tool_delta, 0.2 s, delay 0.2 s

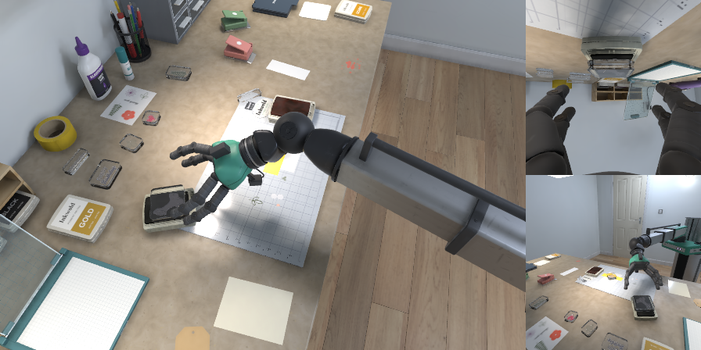R -157 618 409, -86 49 -13, 15 0 -99, 121, tips 18 -69 147, 18 67 147, -18 67 147, -18 -67 147. Camera 714, 0 82 58, 100 0 0

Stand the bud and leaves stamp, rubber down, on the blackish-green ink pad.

R500500446500486500499t500501500i500501500m500501500r500499500
